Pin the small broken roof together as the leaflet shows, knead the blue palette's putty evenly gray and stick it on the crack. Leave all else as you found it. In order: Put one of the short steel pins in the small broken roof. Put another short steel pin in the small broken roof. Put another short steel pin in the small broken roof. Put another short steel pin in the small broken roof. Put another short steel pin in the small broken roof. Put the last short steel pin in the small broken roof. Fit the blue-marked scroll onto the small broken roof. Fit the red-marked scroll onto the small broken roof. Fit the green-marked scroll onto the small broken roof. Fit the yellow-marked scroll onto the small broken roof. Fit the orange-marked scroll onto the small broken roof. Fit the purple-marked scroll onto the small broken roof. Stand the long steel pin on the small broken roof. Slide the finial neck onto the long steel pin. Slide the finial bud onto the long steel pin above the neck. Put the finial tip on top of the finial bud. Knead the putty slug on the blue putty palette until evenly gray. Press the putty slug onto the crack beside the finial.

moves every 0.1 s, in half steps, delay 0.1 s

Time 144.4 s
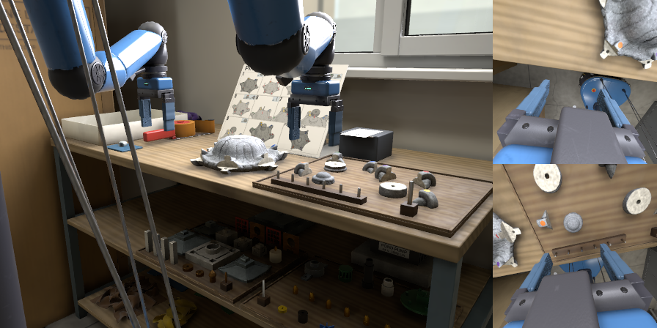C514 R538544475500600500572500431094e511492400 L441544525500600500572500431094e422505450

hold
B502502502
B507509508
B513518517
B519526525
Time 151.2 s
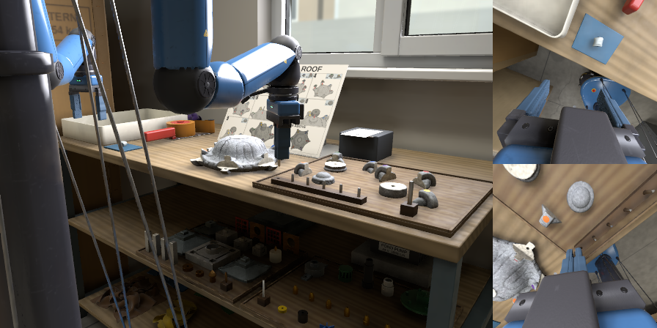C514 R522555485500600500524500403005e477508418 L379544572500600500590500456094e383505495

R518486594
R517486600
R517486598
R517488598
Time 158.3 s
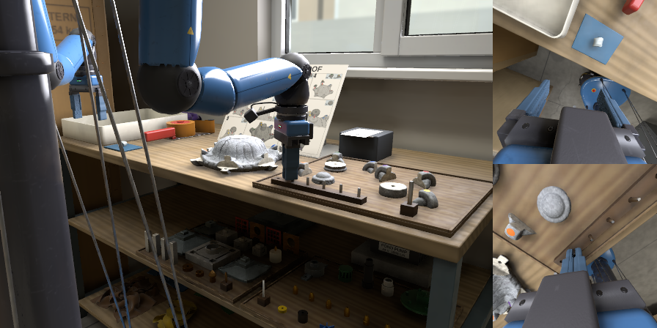C514 R525564472500600500524500403005e472507413 L379544572500600500590500456094e383505495

R500468500
R496460504
R489460509
R469470527
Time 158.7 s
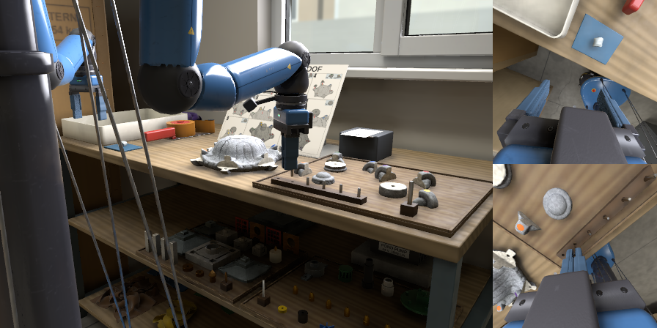C514 R525557473500600500524500403005e472507413 L379544572500600500590500456094e383505495

R448482548
R432486560
R424488568
R422490569
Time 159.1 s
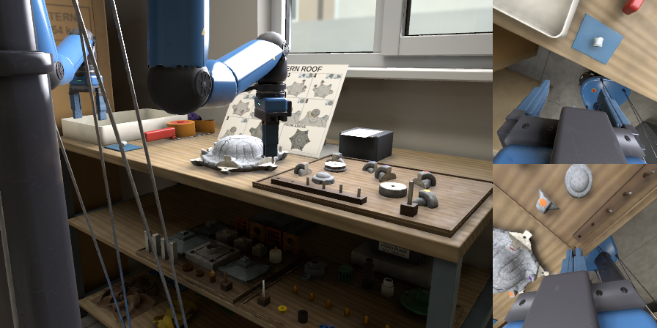C514 R512553484500600499524499403005e476507414 L379544572500600500590500456094e383505495

R422490569
R421490571
R421494571
R421496571
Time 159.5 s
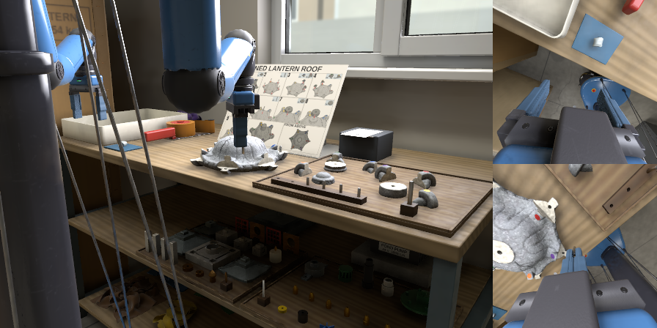C514 R493551502500600499524499403005e481508425 L379544572500600500590500456094e383505495

R419496571
R419494571
R424496570
R428496566
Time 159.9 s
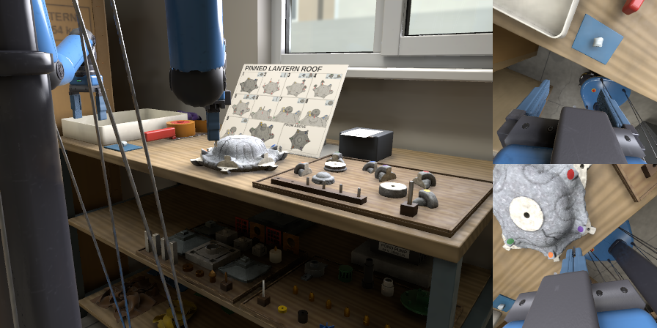C514 R478550515500600499524499403005e480507436 L379544573500600500590500456094e383505495

R437498557
R459510537
R480518518
R493512507
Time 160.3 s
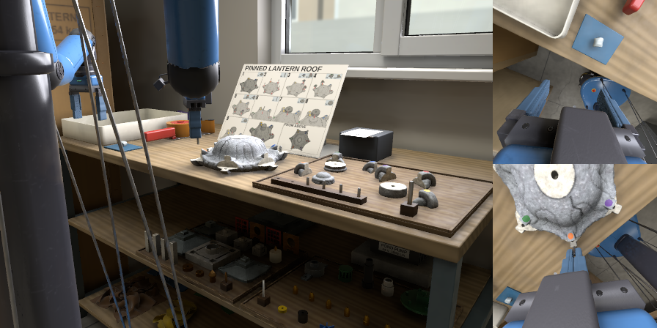C514 R466551526500600499524499403005e477505448 L379544573500600500590500456094e383505495

hold
hold
hold
hold
R500514500
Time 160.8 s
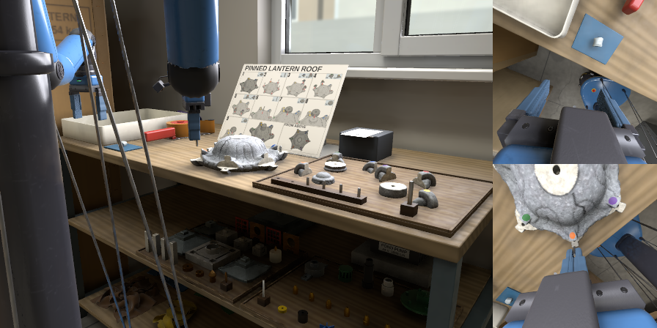C514 R466552526500600500524500403005e477504448 L379544572500600500590500456094e383505495

R500526498
R500528498
R498526500
R498524500
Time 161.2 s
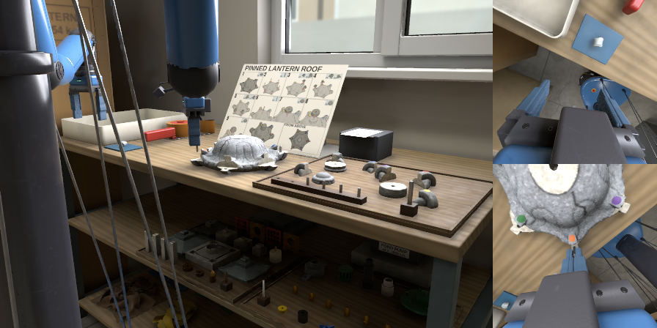C514 R466557526500600500524500403005e477505448 L379544572500600500590500456094e383505495

R500520500
R500516500
R500512500
R500506498
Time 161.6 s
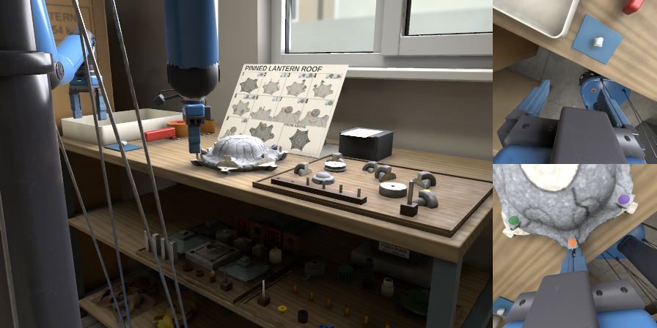C514 R465562526500600500524500403005e477505447 L379544573500600500590500456094e383505495

hold
hold
hold
R500508500
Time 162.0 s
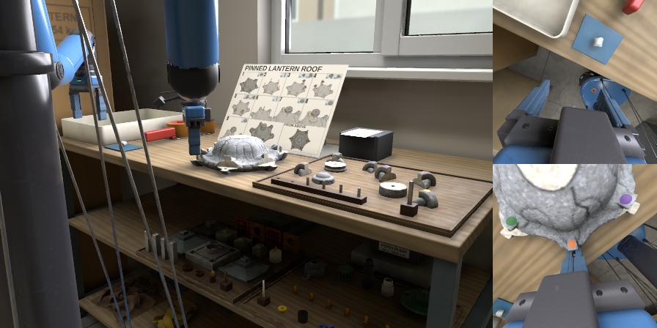C514 R465562526500600500524500403005e477505447 L379544573500600500590500456094e383505495

R500516500500502498515
hold
R500502500500500500500
hold
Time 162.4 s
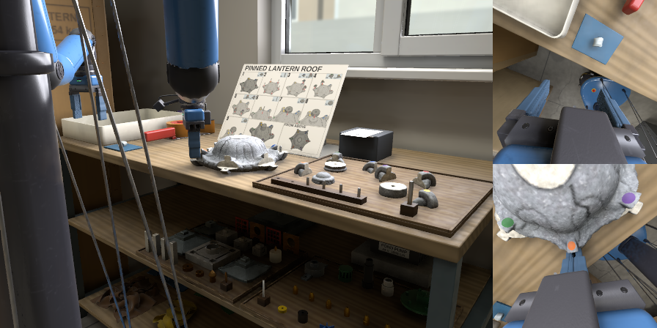C514 R465564526501600500523500403005e477505447 L379544572500600500590500456094e383505495

hold
hold
R500496500
R500482500
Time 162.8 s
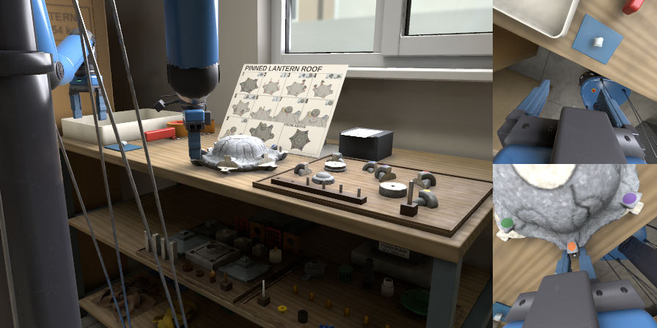C514 R465565526500600500523500403020e477505447 L379544573500600500590500456094e383505495

R500466498
R500450498
R507444495500498500500
R528458478500488500500
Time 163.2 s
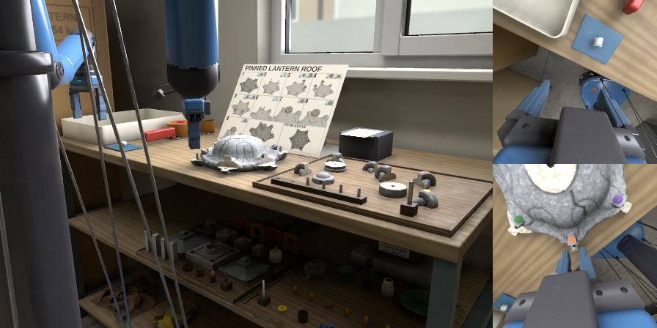C514 R466556526500600500524500403020e477505447 L379544572500600500590500456094e383505495

R552480456500476500500
R572494440500470500500
R580502431500466500503
R583504429498464500500
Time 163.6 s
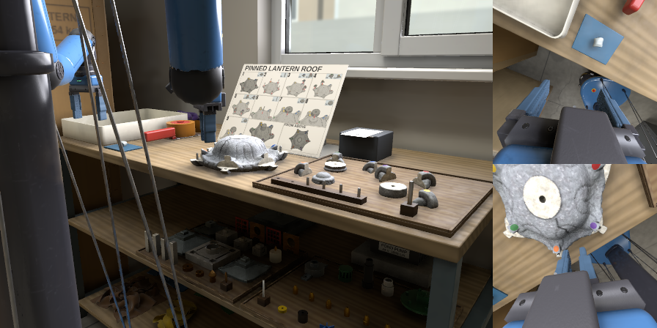C514 R478552516500600500541500409020e480507439 L379544573500600500590500456094e383505495

R580504431498464500500
R580504433500464498500
R582504431500464498500
R582504431500464498500
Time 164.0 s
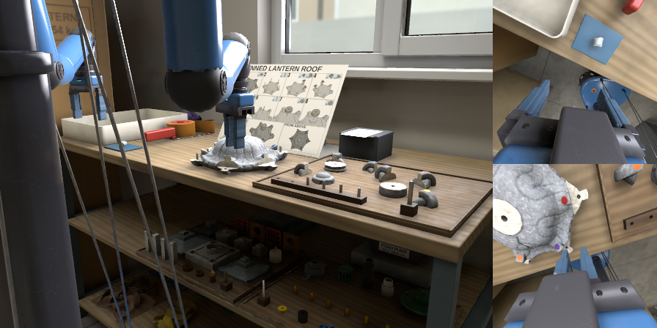C514 R496552500500600500565501424023e481508424 L379544573500600500590500456094e383505495

R582504431498466498500
R584504431498466498500
R584504431500464498500
R582504431500464498500
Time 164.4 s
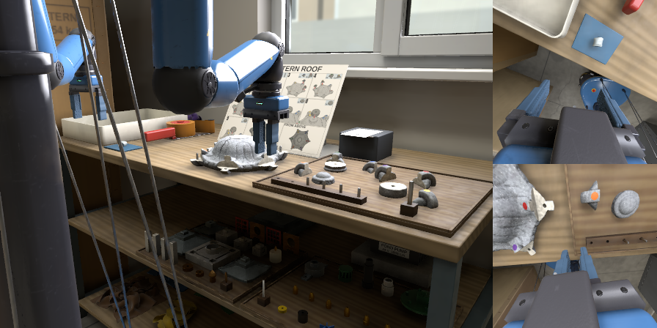C514 R517553483500600501585501447023e476508415 L379544572500600500590500456094e383505495

R580504433498464498500
R574506440498468498500
R563510449498474500500
R539518469498484500500
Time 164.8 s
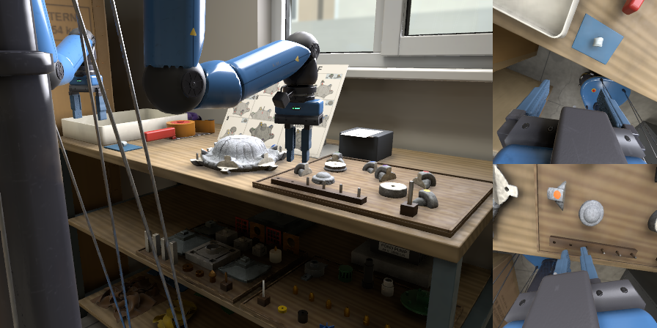C514 R531554471500600501594501467023e474507416 L379544572500600500590500456094e383505495

R519524488
R506516497
R502504498500500498500
hold
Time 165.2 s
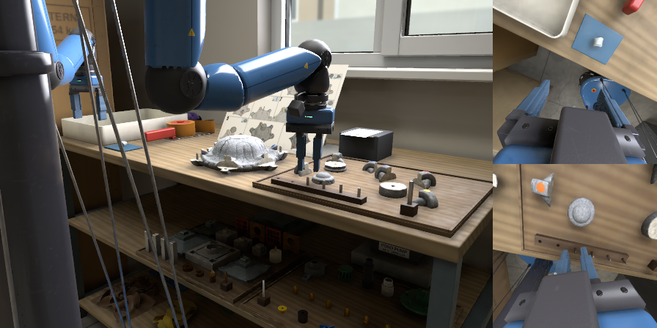C514 R535558468500600500596500471023e474508417 L379544572500600500590500456094e383505495

hold
hold
R500512500500500500497
R500524500500500500492
R498528500
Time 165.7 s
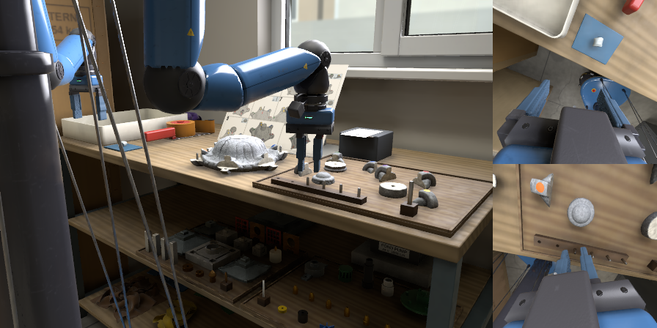C514 R535559468500600500596500471023e473508417 L379544572500600500590500456094e383505495

R498526500
R500514500
hold
hold
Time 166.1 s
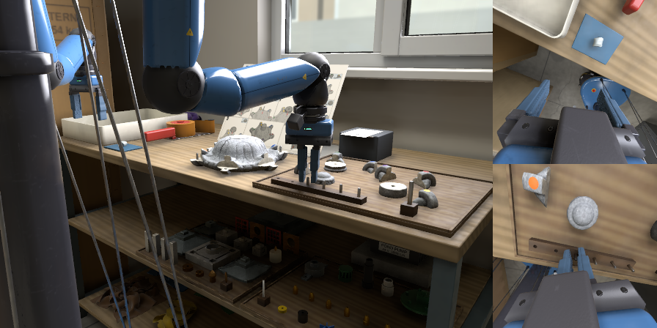C514 R535564468500600500596500471015e473508417 L379544572500600500590500456094e383505495

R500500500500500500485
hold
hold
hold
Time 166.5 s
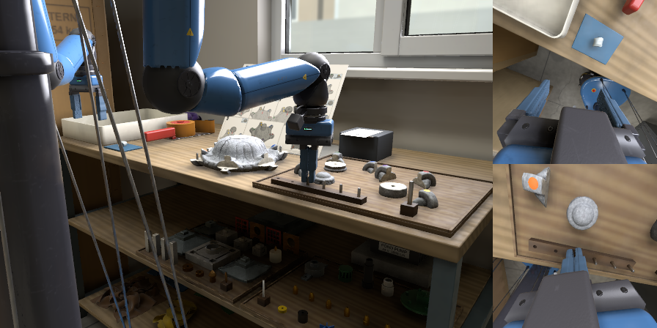C514 R535564468500600500596500471005e473508417 L379544572500600500590500456094e383505495

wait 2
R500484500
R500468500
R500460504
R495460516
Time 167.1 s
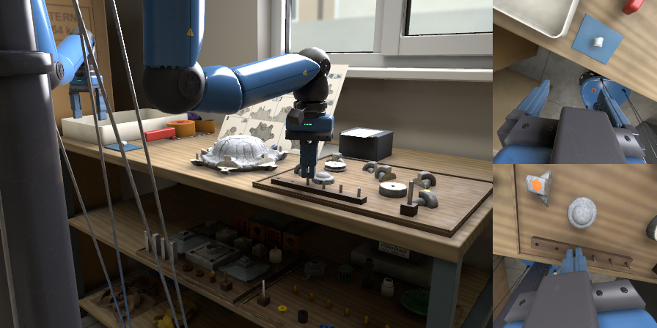C514 R535560468500600500596500471006e473508417 L379544572500600500590500456094e383505495

R488472543
R482484571
R476488590
R471490600
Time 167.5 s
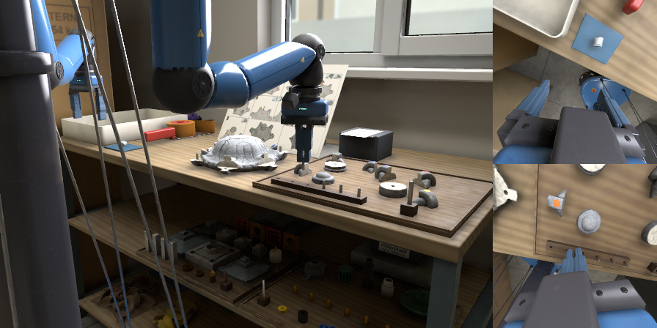C514 R532554477500600500596499471005e478508420 L379544572500600500590500456094e383505495

R471490604
R471490604
R471490602
R471490602
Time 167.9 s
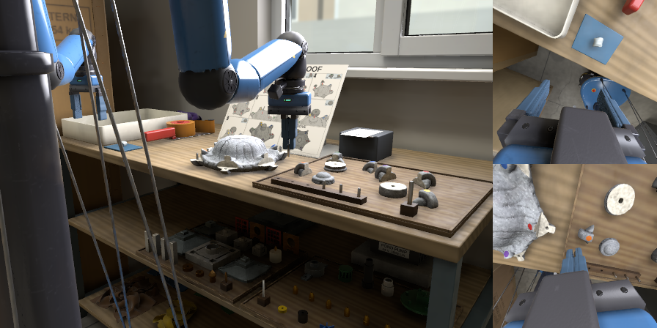C514 R526552500500600499596499471005e486507432 L379544573500600500590500456094e383505495

R473490602
R473490604
R471492604
R471492602
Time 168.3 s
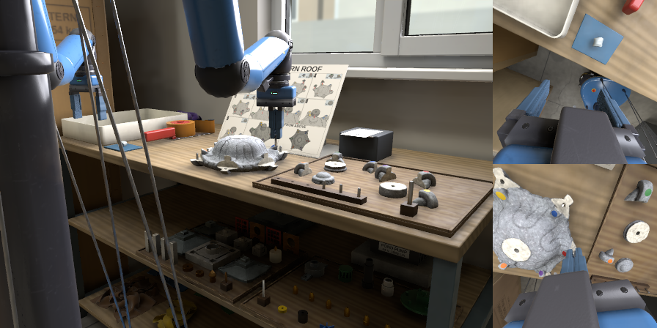C514 R519550526500600500596500471005e492502454 L379544572500600500590500456094e383505495

R473494602
R473496602
R471498602
R471498600
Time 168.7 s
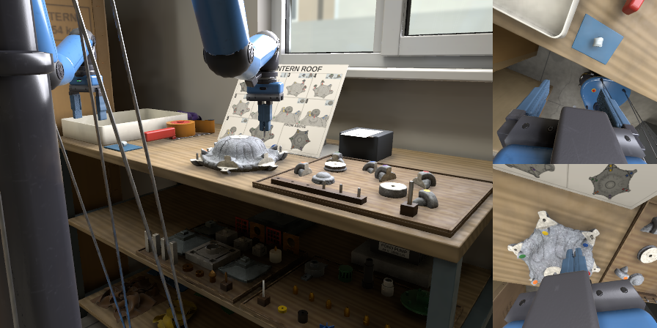C514 R514549546500600499596500471005e493495469 L379544572500600500590500456094e383505495

R476500592
R479502582
R485508555
R494516528
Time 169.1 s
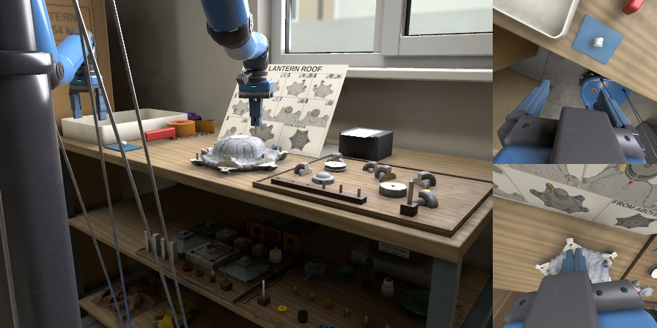C514 R507549568500600499596500471005e493475492 L379544573500600500590500456094e383505495

R499516508
hold
hold
R500500500
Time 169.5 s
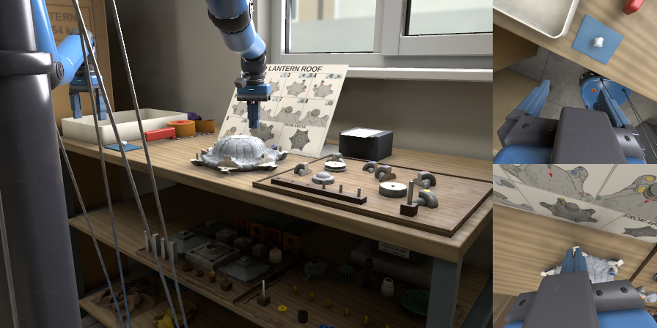C514 R507552570500600500596500471005e493473494 L379544572500600500590500456094e383505495

hold
hold
hold
hold
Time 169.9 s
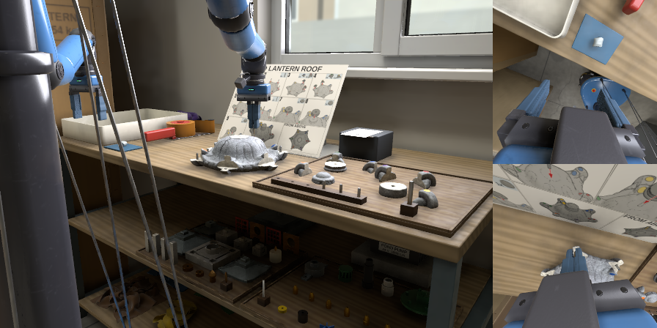C514 R507552570500600500596500471005e493472494 L379544573500600500590500456094e383505495

R495506486
R492516473
R490524471
R492526477
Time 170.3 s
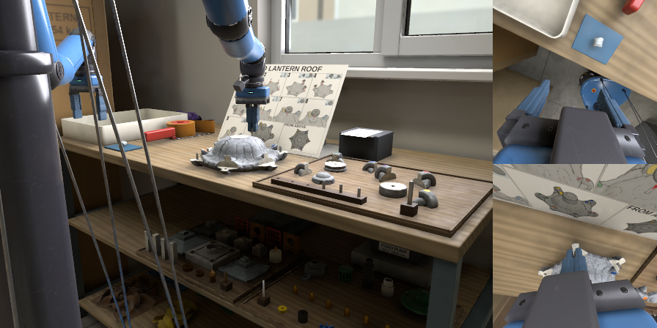C514 R506554566500600500596500471005e492477490 L379544573500600500590500456094e383505495

R495526486
R498524496
R500520500
R500514500
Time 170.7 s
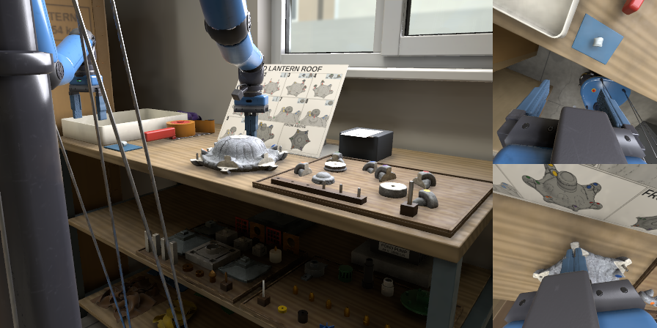C514 R505560564500600500596500471005e492480488 L379544572500600500590500456094e383505495

R500508500
hold
hold
hold
hold
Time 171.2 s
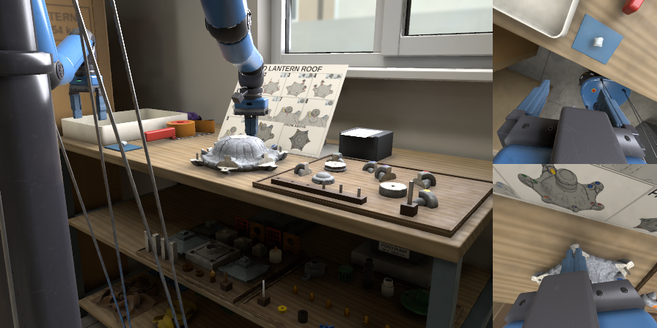C514 R505562564500600500596500471005e492479489 L379544572500600500590500456094e383505495

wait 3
R498508500
R498514500500500500515
R500510500
hold
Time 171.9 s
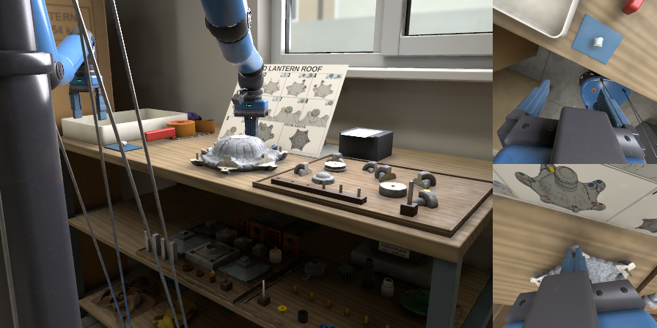C514 R505563564500600500596500471005e492478490 L379544572500600500590500456094e383505495

hold
R500496500
R500484500
R500468500
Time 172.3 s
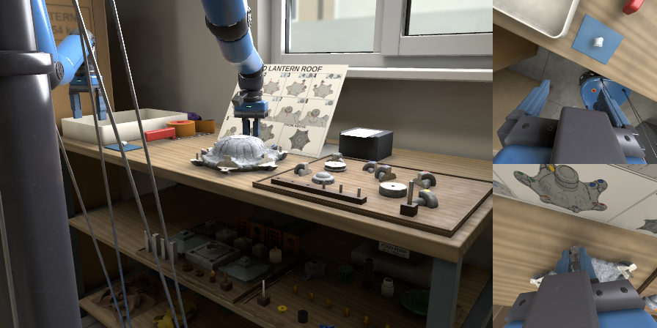C514 R505563564500600500596500472020e492478489 L379544573500600500590500456094e383505495

R500450498
R503444492
R511456467
R522472436
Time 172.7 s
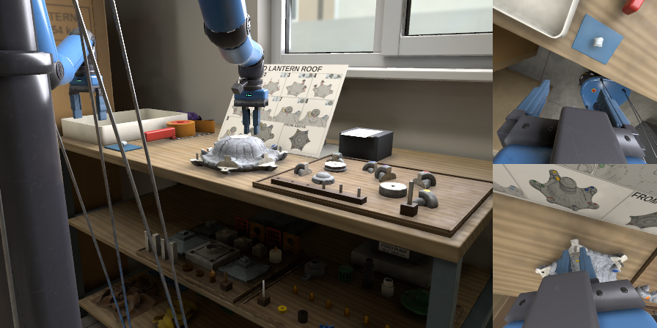C514 R505554564500600500596500472020e491482486 L379544573500600500590500456094e383505495

R530486412
R535494403500500500503
R535500399
R535502399
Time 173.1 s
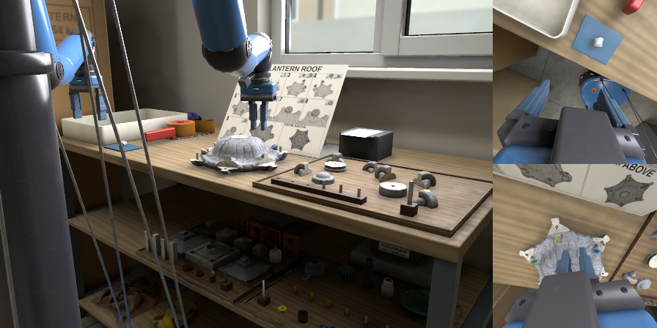C514 R511550546500600501596500471020e492495468 L379544573500600500590500456094e383505495

R535502401
R537504401
R537506399
R535508401
